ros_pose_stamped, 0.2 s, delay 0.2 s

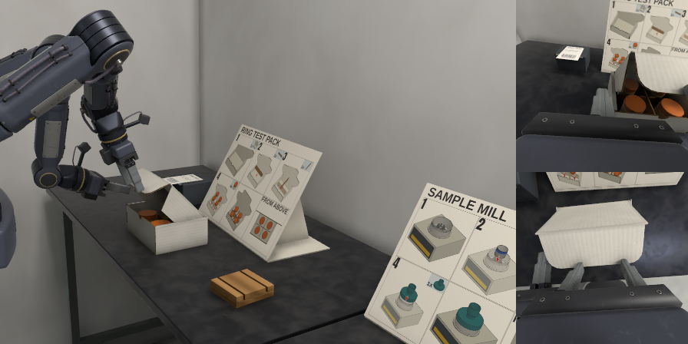R 474 -15 169, 34 0 -94, 0 -100 0, 69. L 502 129 110, 94 2 -35, 2 -100 1, 0. Base. Camera -20 -1374 587, 52 81 -26, 84 -54 2
right_pose: {position: {x: 0.4744, y: -0.0146, z: 0.1690}, orientation: {x: 0.985, y: -0.001, z: 0.173, w: 0.000}}
right_gripper: {position: 0.0695}
left_pose: {position: {x: 0.5016, y: 0.1290, z: 0.1098}, orientation: {x: -0.822, y: -0.012, z: -0.570, w: 0.001}}
left_gripper: {position: 0.0000}
base: {forward: 0.0000, left: 0.0000, turn_left: 0.000}

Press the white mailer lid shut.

right_pose: {position: {x: 0.4753, y: -0.0147, z: 0.1683}, orientation: {x: 0.985, y: -0.001, z: 0.174, w: 0.000}}
left_pose: {position: {x: 0.5474, y: 0.1728, z: 0.0917}, orientation: {x: -0.895, y: -0.072, z: -0.440, w: -0.022}}
base: {forward: 0.0001, left: 0.0001, turn_left: 0.000}
